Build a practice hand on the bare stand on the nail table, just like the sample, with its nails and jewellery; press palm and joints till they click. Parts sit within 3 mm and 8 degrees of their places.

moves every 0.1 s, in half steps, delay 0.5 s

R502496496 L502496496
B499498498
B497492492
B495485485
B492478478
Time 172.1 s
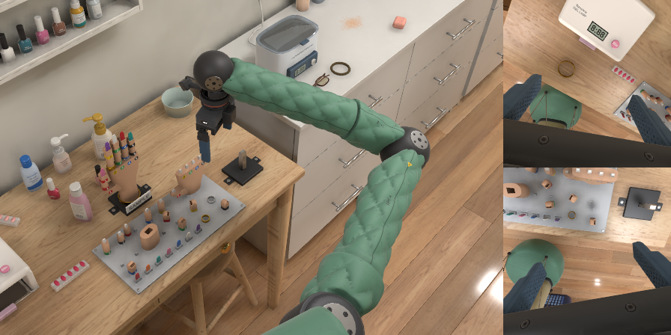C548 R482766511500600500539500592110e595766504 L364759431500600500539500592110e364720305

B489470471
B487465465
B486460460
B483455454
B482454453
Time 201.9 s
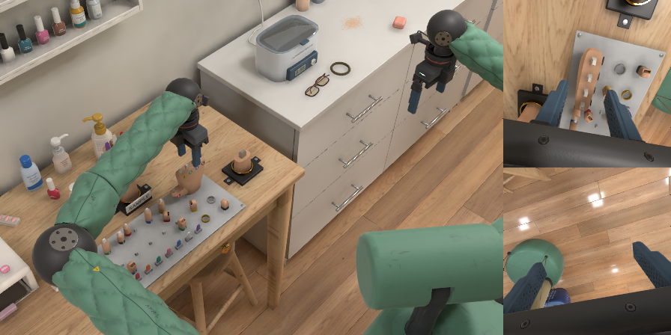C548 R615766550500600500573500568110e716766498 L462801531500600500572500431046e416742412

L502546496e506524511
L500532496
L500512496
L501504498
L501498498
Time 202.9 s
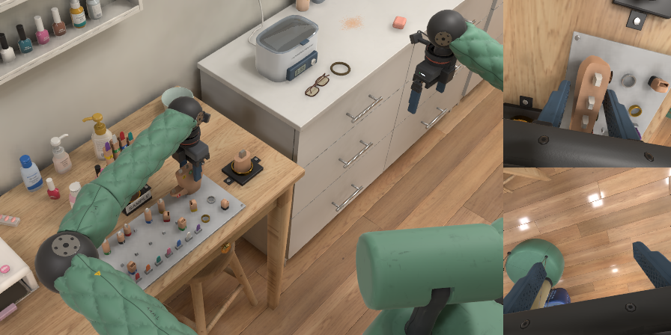C548 R615766550500600500573500568110e716766498 L462816531500600500573500432043e416749413

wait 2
L501476498
L503456499500496500500
L514452504500470500500
L525462509500442500500e524482526
L529470513502426501500e527482529
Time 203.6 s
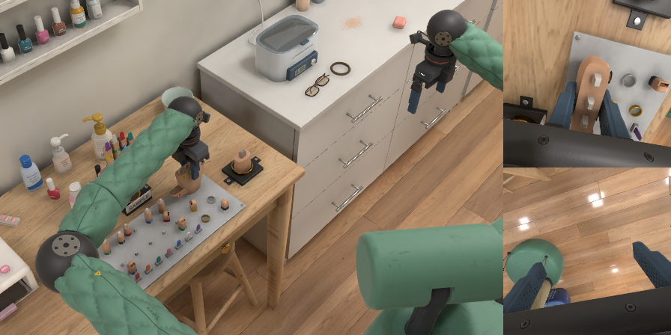C548 R615766550500600500573500568110e716766498 L462816531500600500573500432028e416749413

L529474515502422501500e528482530
L529478513501420498500e528486530
L529478513501422498500
L529476513500422500500
L529476513500422500500e532486531
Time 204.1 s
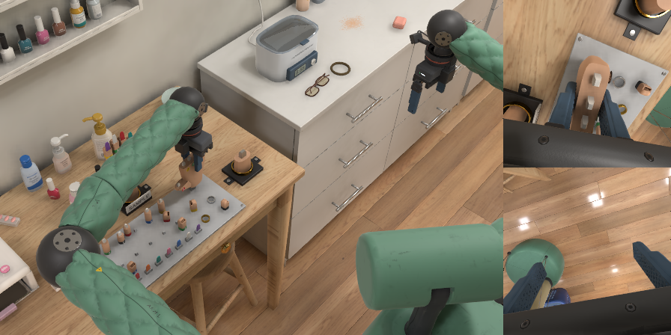C548 R615766550500600500573500568110e716766498 L466807532500600500589500455028e419743415

L531476514500422500500e534484532
L531476514500420500500e533486530
L532478512500422500500e535484530
L531476514500420500500e536484529
L529476513501422498500e534486528
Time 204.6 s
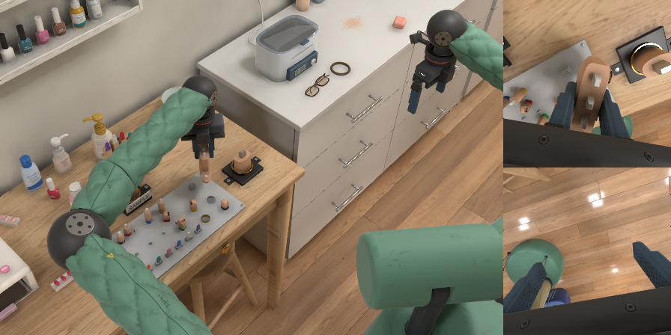C548 R615766550500600500573500568110e716766498 L473802537500600500597500525028e424738420

L529478513501422498500e536486529
L529476513500420500500
L529476513500422500500
L531476514502422501500e539484530
L529478513500422500500e540482528
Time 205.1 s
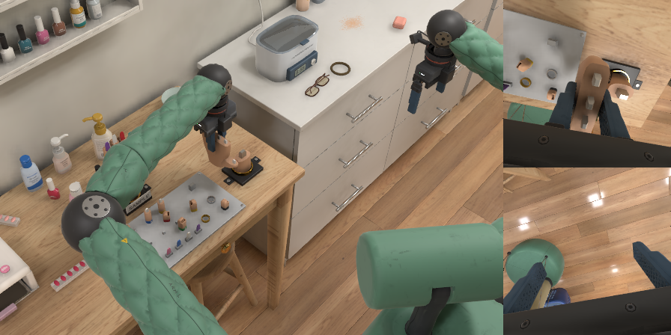C548 R615766550500600500573500568110e716766498 L481797541500600500556500583028e431731425

L532478512500420500500e544482530
L529480513500422500500e543486527
L527492512500428500500e539494526
L522508510500438500500e533504525
L514520504502462501500e523514523
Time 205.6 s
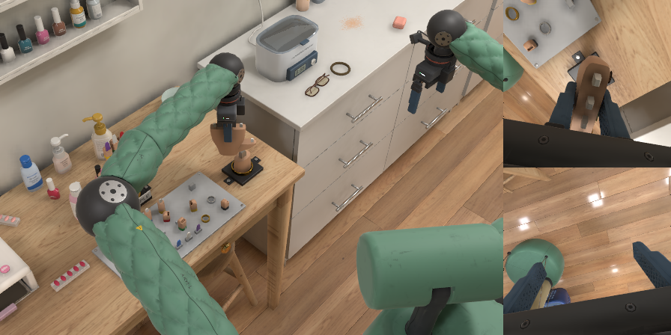C548 R615766550500600500573500568110e716766498 L489792545500600500487500599028e439725429

L506524501502484501500e514522519
L501516498e509522515
Le510516513
L500496496501500498500
hold
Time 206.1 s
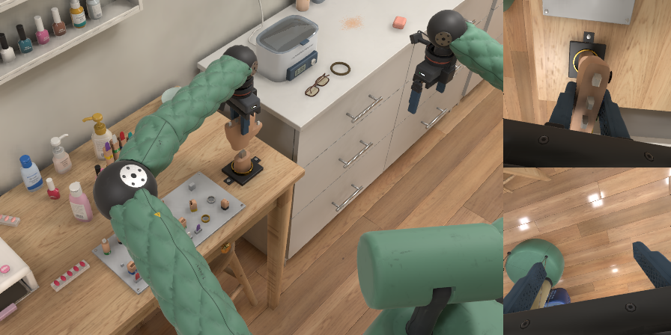C548 R615766550500600500573500568110e716766498 L496791549500600500433500574028e445721433

L500498496
L502504496
L500512496
L500518496
L500518496
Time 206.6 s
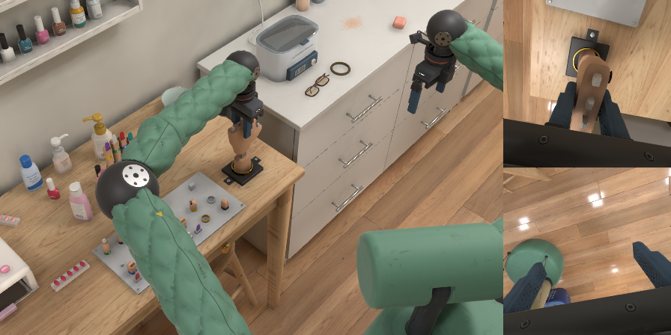C548 R615766550500600500573500568110e716766498 L497795549500600501428500569028e445722433

L502518496
L500518496
L499518497e516516518
L499518497
L500518496499500502500
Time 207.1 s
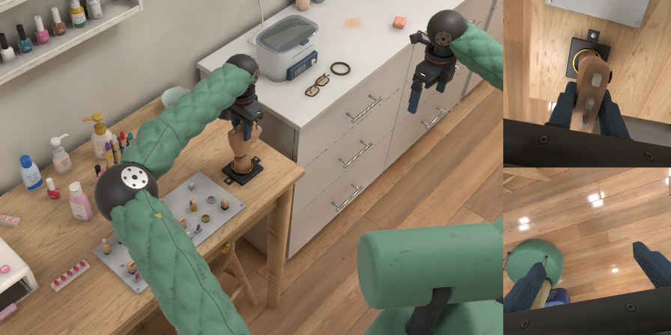C548 R615766550500600500573500568110e716766498 L497797549501600501428500569028e444724433

L500522496
L499524497
L498520495
L498510495
L498498495
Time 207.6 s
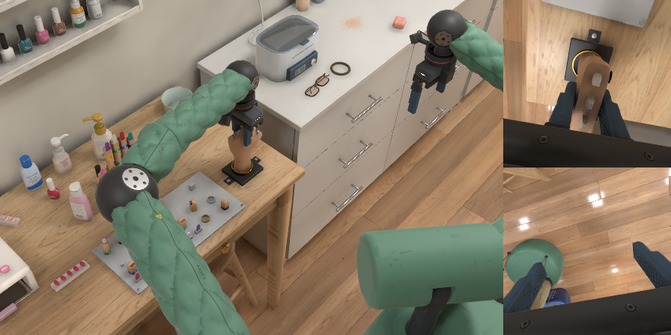C548 R615766550500600500573500568110e716766498 L497802549500600501428500569028e444726434

L498496495
hold
hold
hold
L500494496500500500500
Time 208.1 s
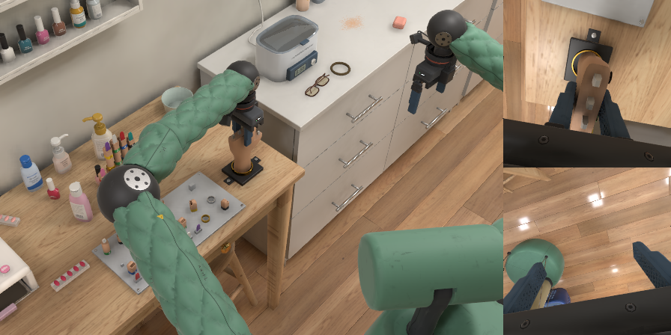C548 R615767550500600500573500568110e715766498 L497802549500600501428500569028e444726434

hold
hold
hold
L500496496500500500511
hold
hold
